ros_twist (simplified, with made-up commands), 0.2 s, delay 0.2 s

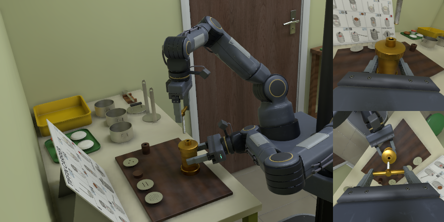R 489 -106 241, 1 0 -100, 68 73 0, 83. L 482 -96 74, 88 -41 -24, -42 -91 0, 57. Base. Camera 933 917 786, -32 -84 -43, -91 40 -10

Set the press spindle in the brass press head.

right_twist: {linear: {x: -0.001, y: 0.000, z: -0.014}, angular: {x: 0.00, y: 0.00, z: 0.00}}
right_gripper: {position: 0.073}
left_twist: {linear: {x: 0.000, y: 0.000, z: 0.000}, angular: {x: 0.00, y: 0.00, z: 0.00}}
left_gripper: {position: 0.045}
cmd_vel: {linear: {x: 0.000, y: 0.000}, angular: {z: 0.00}}
